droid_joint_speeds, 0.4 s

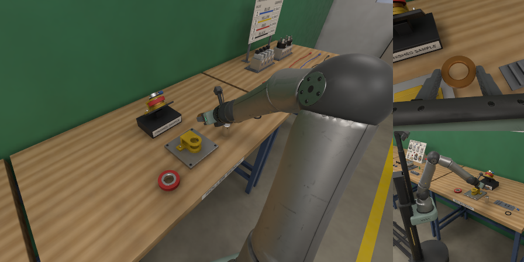R joints 50 20 38 119 92 14 -121, 614 -79 107, 76 21 -62, 26 -96 0, 59. Torso joints 454. Base. Head -15 42. Camera 13 128 593, 72 -20 -67, -26 -96 0

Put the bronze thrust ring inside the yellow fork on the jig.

[0.30, -0.48, -0.08, 0.58, -0.10, 0.70, -0.20, 0.55, 0.000, 0.000, 0.000, 0.000, 0.00, 0.00]
